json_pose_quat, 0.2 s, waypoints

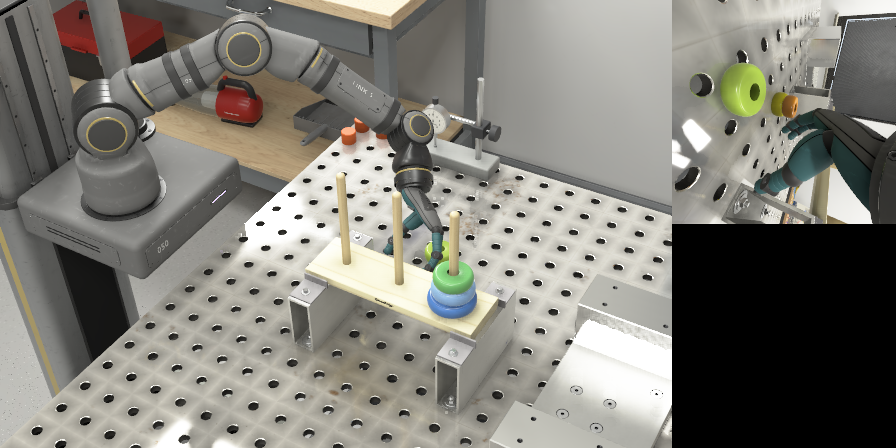R 551 137 45, -17 -69 -71, 97 -24 0, 72, tips 13 -3 105, 18 82 105, 3 81 105. Base. Camera 1154 -917 1114, -45 63 -63, 84 53 -6
{"arm": {"position": [0.551, 0.137, 0.045], "rotation": [0.237, 0.727, 0.569, -0.302], "gripper": 0.072, "thumb": [0.013, -0.003, 0.105], "index": [0.018, 0.082, 0.105], "middle": [0.003, 0.081, 0.105]}, "base": [0.000, 0.000, 0.000]}

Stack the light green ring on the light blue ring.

{"arm": {"position": [0.554, 0.147, 0.045], "rotation": [0.241, 0.719, 0.579, -0.300], "gripper": 0.067, "thumb": [0.013, 0.001, 0.105], "index": [0.018, 0.079, 0.105], "middle": [0.003, 0.080, 0.105]}}
